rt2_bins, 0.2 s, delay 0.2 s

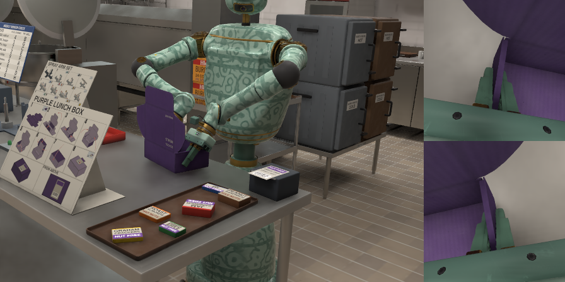R 485 -59 943, 62 -12 -77, -19 -98 -1, 7. L 523 144 944, 64 -13 -76, -19 -98 0, 7. Base. Camera 1675 1295 1498, -72 -64 -28, -67 74 4

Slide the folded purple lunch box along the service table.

0 134 151 128 128 128 111 239 147 147 128 128 128 111 239 128 128 128
